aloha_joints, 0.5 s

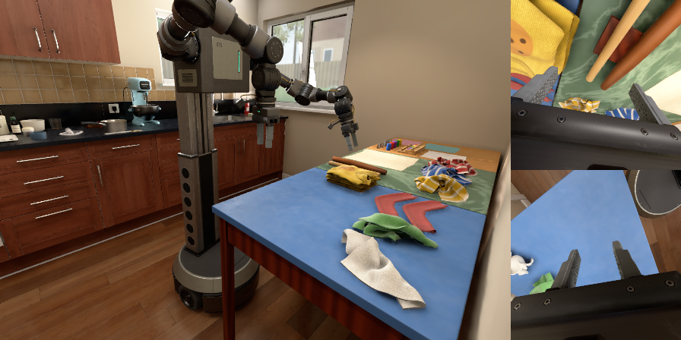R joints 102 32 -122 108 -63 2 104, 489 -252 1085, 1 0 -100, -87 49 -1, 50. L joints 51 31 -42 63 -67 -44 91, 668 342 987, 38 1 -93, -1 100 0, 110. Torso joints 934. Base. Camera 913 -950 1266, -52 79 -33, 83 56 2
[0.896, 0.545, -0.735, 1.106, -1.177, -0.770, 1.592, 1.00, 1.783, 0.555, -2.131, 1.891, -1.097, 0.034, 1.808, 0.45, 0.934, 0.000, 0.000, 0.000]

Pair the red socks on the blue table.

[0.896, 0.544, -0.735, 1.107, -1.179, -0.773, 1.595, 1.00, 1.783, 0.557, -2.130, 1.892, -1.097, 0.034, 1.808, 0.45, 0.934, 0.108, 0.000, 0.001]
